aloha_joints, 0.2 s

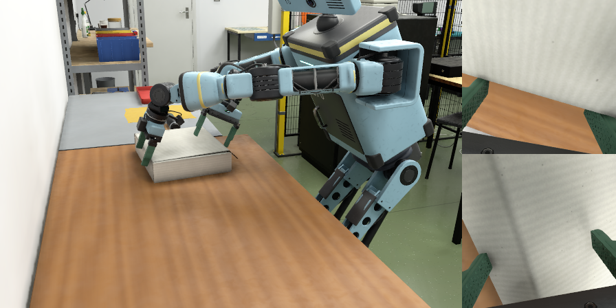R joints 97 27 -80 118 -132 96 170, 490 -65 73, 44 3 -90, 89 7 44, 109. L joints 115 -9 -107 27 -82 58 41, 731 -8 63, 36 -14 -92, -3 99 -16, 105. Torso joints 393. Base. Camera 835 1349 561, -26 -90 -35, -96 28 0
[2.011, -0.161, -1.874, 0.463, -1.438, 1.015, 0.715, 0.95, 1.701, 0.464, -1.393, 2.053, -2.308, 1.668, 2.973, 0.99, 0.393, 0.000, 0.000, 0.000]

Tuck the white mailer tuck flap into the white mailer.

[2.007, -0.164, -1.871, 0.458, -1.434, 1.012, 0.718, 0.95, 1.705, 0.463, -1.390, 2.049, -2.321, 1.667, 2.975, 0.98, 0.393, 0.000, 0.000, 0.000]
